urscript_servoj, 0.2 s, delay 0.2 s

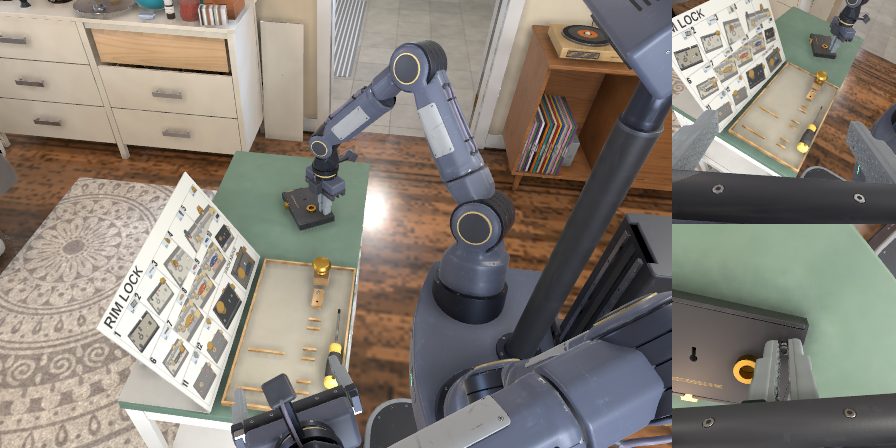R joints 26 33 -7 98 -20 40 -65, 421 -432 42, 0 0 -100, -75 66 0, 7. L joints 15 -5 -17 100 40 88 81, 369 276 391, 32 -80 -50, -89 -43 11, 110. Torso joints 565. Base. Camera 290 564 948, 7 -72 -69, -99 -12 3
servoj([0.4520, 0.5790, -0.1238, 1.7087, -0.3570, 0.7017, -1.1376]) # right
rq_move(238) # right
servoj([0.2664, -0.0862, -0.2947, 1.7372, 0.7028, 1.5417, 1.4141]) # left
rq_move(0) # left
set_torso([0.565])
set_base([0.000, 0.000, 0.0000])

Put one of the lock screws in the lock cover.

servoj([0.4574, 0.5922, -0.1229, 1.7032, -0.3558, 0.6941, -1.1401]) # right
rq_move(255) # right
set_base([0.000, 0.000, 0.0003])
